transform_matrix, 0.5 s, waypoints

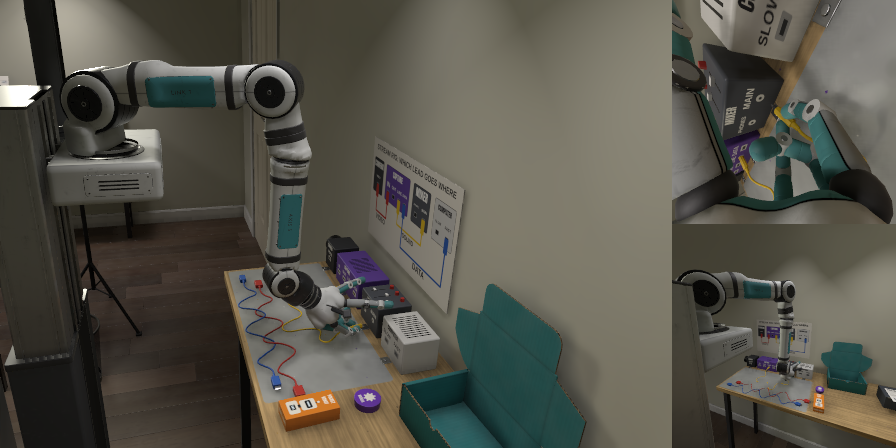R 586 -125 34, 75 9 -66, -60 52 -61, 88, tips 0 -124 124, 9 -5 145, -12 -17 93, -8 8 145, -112 -36 130. Base. Camera 178 -1149 745, 30 88 -37, 95 -30 5
matrix: -0.285 -0.599 0.749 0.586 -0.851 0.518 0.091 -0.125 -0.442 -0.611 -0.656 0.034; gripper: 0.088; thumb: 0.000 -0.124 0.124; index: 0.009 -0.005 0.145; middle: -0.012 -0.017 0.093; ring: -0.008 0.008 0.145; little: -0.112 -0.036 0.130
base: 0.000 0.000 0.000

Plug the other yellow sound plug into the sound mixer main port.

matrix: -0.293 -0.592 0.751 0.584 -0.847 0.525 0.083 -0.124 -0.443 -0.611 -0.656 0.044; gripper: 0.073; thumb: 0.000 -0.125 0.123; index: -0.003 0.002 0.136; ring: 0.003 -0.002 0.136
base: 0.000 0.001 0.000
